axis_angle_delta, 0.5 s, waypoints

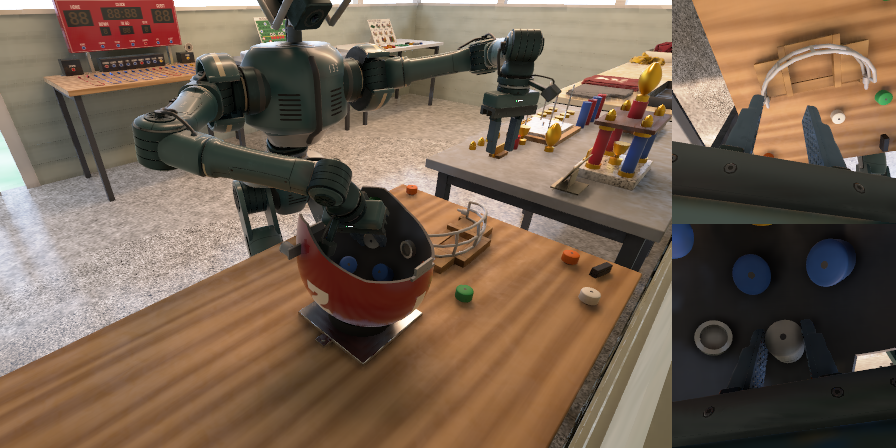R 487 -48 134, -20 56 -81, -79 -58 -20, 34. L 465 308 264, 1 -1 -100, -16 -99 1, 40. Base. Camera 1020 -420 556, -75 41 -51, 48 88 0

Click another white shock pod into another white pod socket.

right position: -1.0 1.5 -0.2; gripper: 0.0
base: 0.0 0.0 0.0
